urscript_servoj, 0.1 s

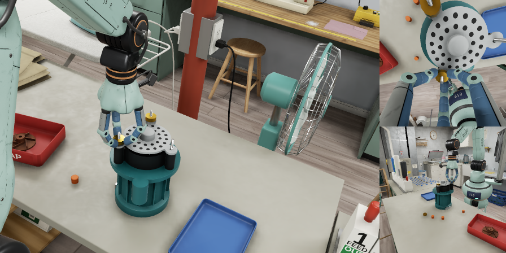R joints 17 5 115 3 52 138, 373 -114 213, 1 0 -100, -92 -40 -1, 20, tips 0 -19 147, 14 9 146, -13 12 146. Torso joints 248. Base. Camera -286 -227 733, 82 -4 -58, 4 -99 13
servoj([0.2971, 0.0800, 2.0019, 0.0590, 0.9006, 2.4039])
rq_move(219)
set_thumb([0.000, -0.019, 0.147])
set_index([0.014, 0.009, 0.146])
set_middle([-0.013, 0.012, 0.146])
set_torso([0.248])
set_base([0.000, 0.000, 0.0000])

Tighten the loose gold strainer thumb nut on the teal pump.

servoj([0.2960, 0.0800, 2.0019, 0.0592, 0.9004, 2.4084])
rq_move(246)
set_thumb([0.000, -0.014, 0.144])
set_index([0.008, 0.007, 0.143])
set_middle([-0.009, 0.004, 0.143])
set_base([0.000, 0.000, 0.0003])
